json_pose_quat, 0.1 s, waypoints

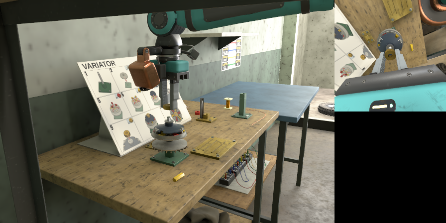R 574 -172 164, 0 0 -100, -80 60 0, 28. Camera 455 563 344, 16 -95 -26, -99 -16 -2
{"arm": {"position": [0.574, -0.172, 0.164], "rotation": [0.002, -0.448, 0.894, 0.001], "gripper": 0.028}}

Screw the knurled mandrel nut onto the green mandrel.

{"arm": {"position": [0.575, -0.172, 0.164], "rotation": [-0.001, -0.443, 0.896, 0.000], "gripper": 0.026}}
